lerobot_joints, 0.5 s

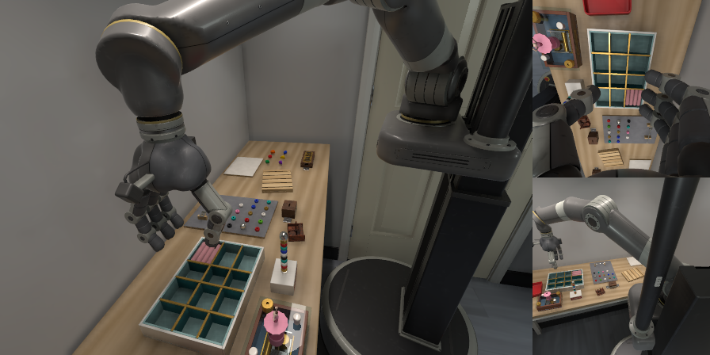R joints -69 52 -17 60 -10 83 18, 410 615 196, 1 0 -100, 98 20 0, 63, tips 0 -44 176, 30 42 178, 0 42 178, -30 42 178. Torso joints 798. Camera 121 849 485, 42 -77 -48, -89 -46 -5
{"j1.pos": -69.1, "j2.pos": 52.2, "j3.pos": -17.3, "j4.pos": 59.7, "j5.pos": -9.7, "j6.pos": 82.9, "j7.pos": 17.7, "grip.pos": 41, "thumb_x.pos": 0.0, "thumb_y.pos": -44.2, "thumb_z.pos": 175.7, "index_x.pos": 30.3, "index_y.pos": 42.3, "index_z.pos": 177.8, "middle_x.pos": 0.0, "middle_y.pos": 41.7, "middle_z.pos": 177.7, "ring_x.pos": -30.3, "ring_y.pos": 42.2, "ring_z.pos": 177.9, "t1.pos": 797.7}

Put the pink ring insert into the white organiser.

{"j1.pos": -69.0, "j2.pos": 52.4, "j3.pos": -17.2, "j4.pos": 59.3, "j5.pos": -9.7, "j6.pos": 83.2, "j7.pos": 17.6, "grip.pos": 42, "thumb_x.pos": 0.0, "thumb_y.pos": -44.1, "thumb_z.pos": 175.7, "index_x.pos": 30.3, "index_y.pos": 42.7, "index_z.pos": 177.9, "middle_x.pos": 0.0, "middle_y.pos": 42.8, "middle_z.pos": 177.7, "ring_x.pos": -30.3, "ring_y.pos": 42.9, "ring_z.pos": 178.0, "t1.pos": 797.7}
